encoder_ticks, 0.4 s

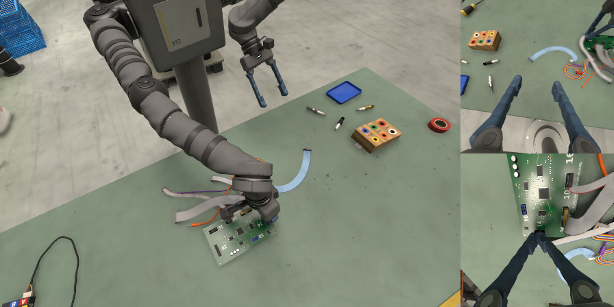R joints 85 4 -99 28 123 -84 -46, 755 -101 37, 14 13 -98, -99 -4 -15, 0. L joints 124 29 -126 144 -153 91 87, 455 133 167, 66 5 -75, -6 -99 -13, 70. Camera 898 -252 692, -51 22 -83, 51 85 -9
3014,2093,925,2362,3453,1091,1529,0,3454,2381,614,3684,309,3085,3040,70

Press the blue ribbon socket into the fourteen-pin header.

3072,2116,863,2446,3516,1051,1716,40,3455,2381,614,3686,308,3086,3042,70
